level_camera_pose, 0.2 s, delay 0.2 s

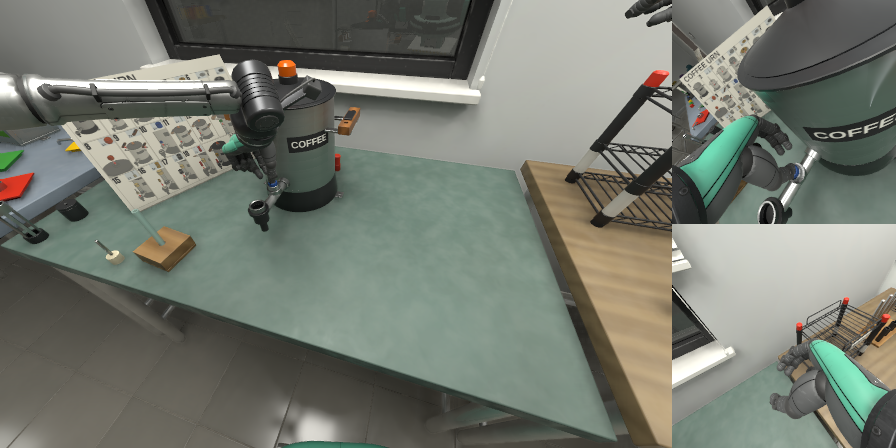R 394 33 400, -33 77 55, 91 11 40, 35, tips 15 22 125, 24 71 126, 7 72 125, -10 40 66, -21 39 60. L -151 299 432, 6 99 9, 70 3 -72, 20, tips 15 -31 124, 24 -65 125, 7 -65 125, -10 -40 65, -21 -39 59. Base. Head 2 30. Camera 1168, -1 72 69, 100 1 0
R598508350467577555591511540035t500500500i500500500m500500500r500500500l500500500 L462575358506599509570503428020t500500500i500500500m500500500r500500500l500500500 B500500500 E500500

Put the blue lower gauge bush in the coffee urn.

Rr500501500 L462572358505599509570503429026t500507501m500501500r500500499l501500499
